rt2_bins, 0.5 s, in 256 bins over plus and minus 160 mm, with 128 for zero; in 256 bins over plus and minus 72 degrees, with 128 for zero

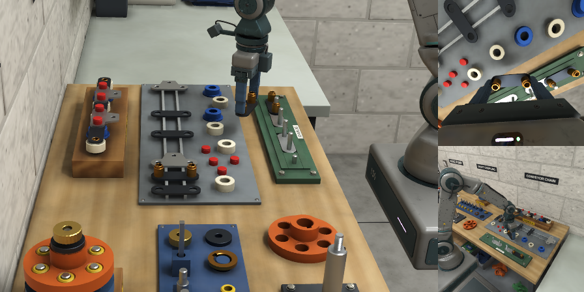R 432 -210 78, 0 -1 -100, -43 -90 0, 81. Base. Camera 643 1259 698, -9 -89 -44, -100 8 5

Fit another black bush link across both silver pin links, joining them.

0 84 134 130 128 128 167 89 128 128 128
